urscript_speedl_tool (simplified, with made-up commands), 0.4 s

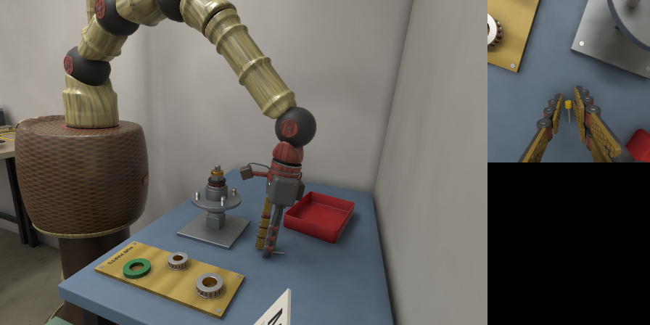R 74 356 549, -13 99 0, -2 0 100, 21. Base. Camera 378, 2 28 96, 100 -6 0

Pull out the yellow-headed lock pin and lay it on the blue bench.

speedl(in_tool([0.002, 0.000, -0.017, 0.00, -0.01, 0.02]), a=5)
rq_move(214)
set_base([0.000, 0.000, 0.000])
